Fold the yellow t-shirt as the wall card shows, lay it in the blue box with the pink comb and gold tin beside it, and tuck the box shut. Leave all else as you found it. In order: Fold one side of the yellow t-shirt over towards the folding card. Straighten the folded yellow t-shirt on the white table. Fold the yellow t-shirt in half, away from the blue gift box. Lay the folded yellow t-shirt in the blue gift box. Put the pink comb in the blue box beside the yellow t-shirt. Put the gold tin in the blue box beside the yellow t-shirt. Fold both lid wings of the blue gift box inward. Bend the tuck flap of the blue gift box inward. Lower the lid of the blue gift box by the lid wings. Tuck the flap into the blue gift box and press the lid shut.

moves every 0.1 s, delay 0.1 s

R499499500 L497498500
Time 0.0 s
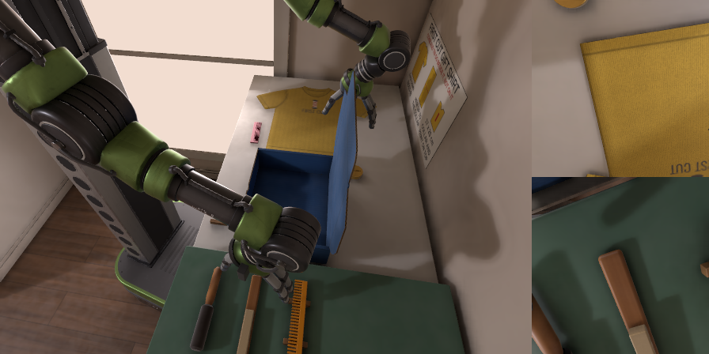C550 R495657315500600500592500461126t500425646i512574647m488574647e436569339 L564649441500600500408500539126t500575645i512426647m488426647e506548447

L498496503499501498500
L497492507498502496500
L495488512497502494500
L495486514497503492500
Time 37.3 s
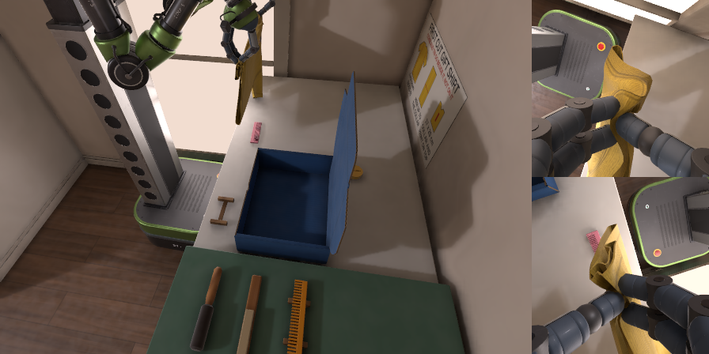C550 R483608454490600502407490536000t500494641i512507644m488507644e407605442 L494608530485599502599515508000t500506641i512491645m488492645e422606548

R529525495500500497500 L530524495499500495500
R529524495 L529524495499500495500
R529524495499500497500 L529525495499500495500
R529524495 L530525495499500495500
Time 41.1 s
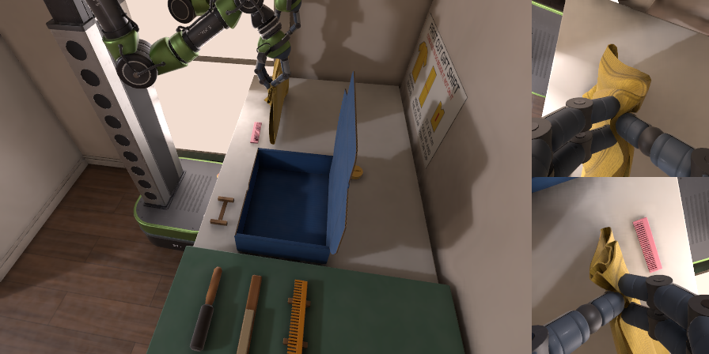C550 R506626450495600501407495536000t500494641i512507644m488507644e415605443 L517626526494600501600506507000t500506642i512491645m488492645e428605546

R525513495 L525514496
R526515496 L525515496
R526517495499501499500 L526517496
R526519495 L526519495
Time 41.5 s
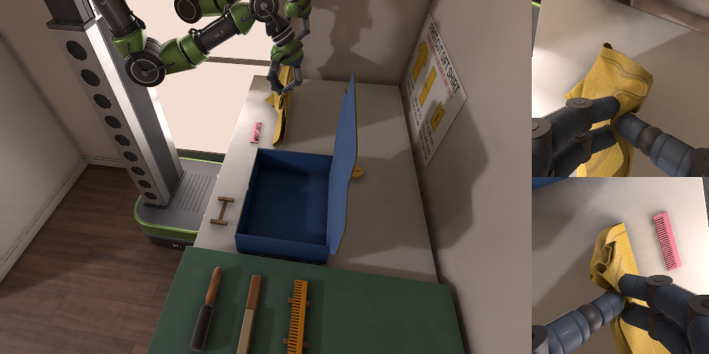C550 R515631449494600501407494536000t500494641i512507644m488507644e421603443 L526631525494600501600506507000t500506642i512491645m488492645e434605545

R527521495498502498500 L528521495
R528523495498503498500 L528523495
R528525495498503498500 L529525495
R528527495498503498500 L528527495
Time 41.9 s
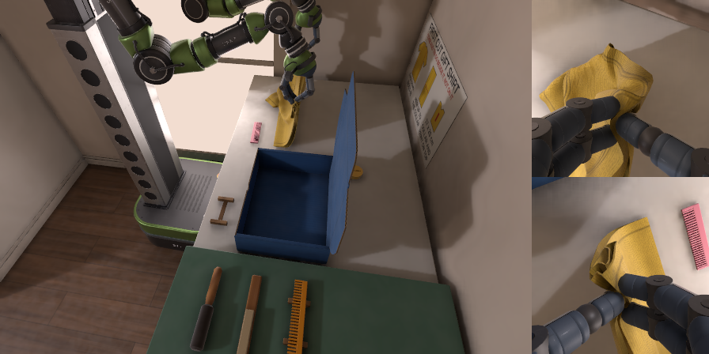C550 R525639447496600499408497539000t500494641i512507644m488507644e427602444 L536639523494600501600506507000t500506642i512491645m488492645e441603543

R528529495499503498500 L528529495
R528529495498503498500 L528529495
R528529495498503498500 L528529495
R527529495498503498500 L528529495
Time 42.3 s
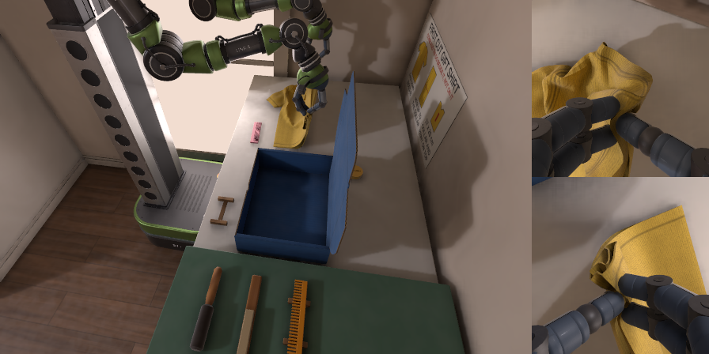C550 R535649446497600497409499542000t500494641i512507644m488507644e434599444 L546649521494600501600506507000t500506642i512491645m488492645e449601541

R527529495498503498500 L527529495
R526528495 L526528496
R526527495499502498500 L525527496500500498500
R525525496 L525525496
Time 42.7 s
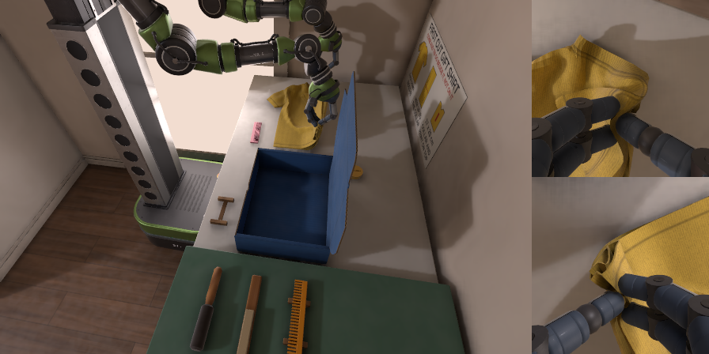C550 R543658444498600495410500544000t500494641i512507644m488507644e441596445 L554658520494600501600506507000t500506642i512491645m488492645e455598540

R524524496 L524524496499501497500
R522523496 L522522496499501497500
R521521496 L520521496499501497500
R519520496 L519519496499501497500
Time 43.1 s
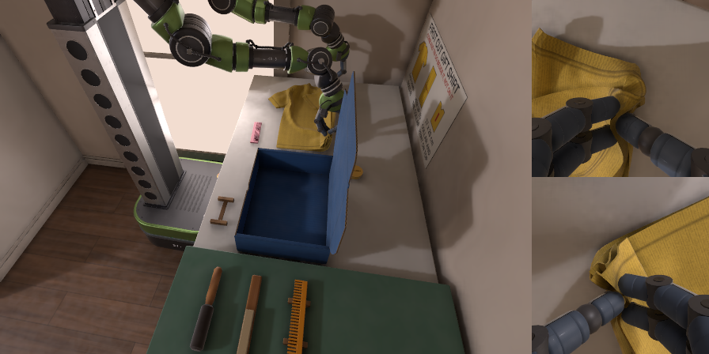C550 R552667443499600495411501545000t500494641i512507644m488507644e451590445 L563667519496600500600504506000t500506642i512491645m488492645e463594538

R517518496 L517518497500501497500
R515515497 L515515498
R509509498 L510510498500500498500
hold
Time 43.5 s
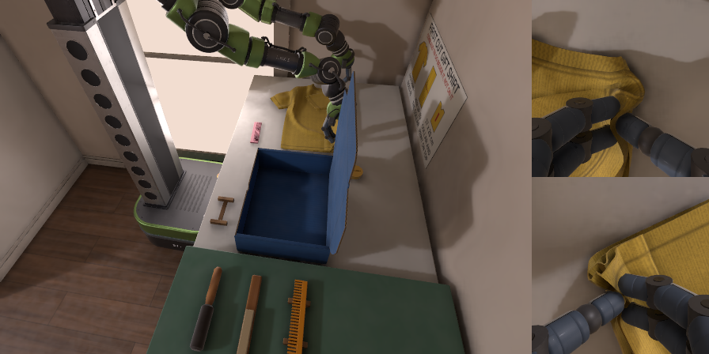C550 R559674442499600495411501545000t500494641i512507644m488507644e466578446 L570673518499600500600501506000t500506642i512491645m488492645e473588536

R499500500
hold
hold
hold
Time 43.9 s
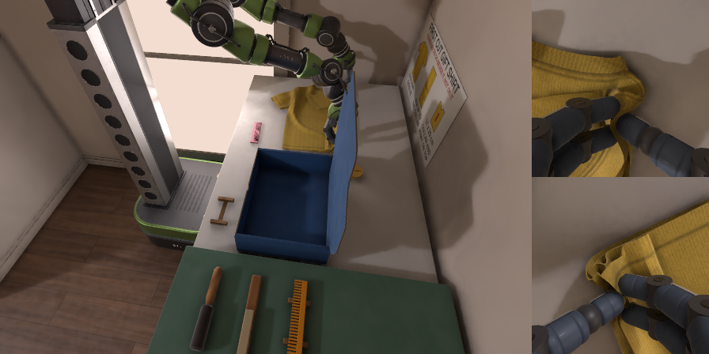C550 R559674442499600495411502545000t500494641i512507644m488507644e467577446 L570674518500600500600500506000t500506642i512491645m488492645e473588536

hold
R501499499499500498500 L503500500
R504499498497500496500 L507500499
R506499498497500495500 L510500499
